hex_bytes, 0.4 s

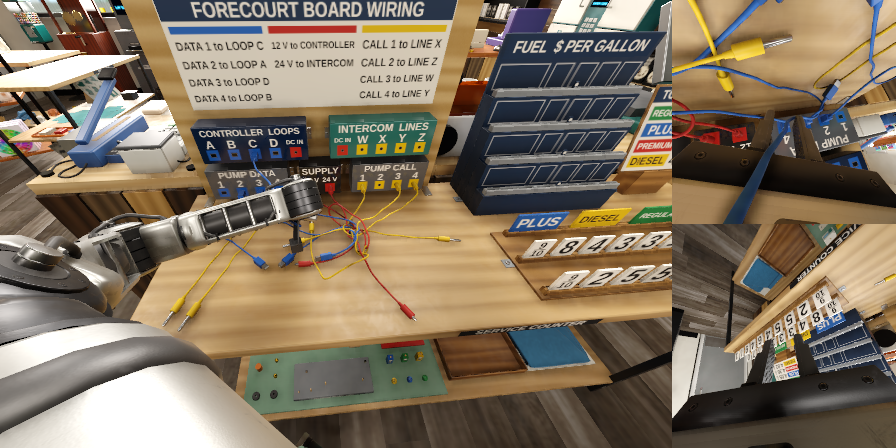R 493 230 89, 34 77 55, -85 0 52, 27. L -129 396 477, -34 67 66, -92 -37 -11, 27. Base. Head 32 43. Camera 471, 0 68 73, 100 0 0

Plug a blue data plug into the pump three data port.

800800800800800800C00841804808B5A6E88BBC1C800800800800800
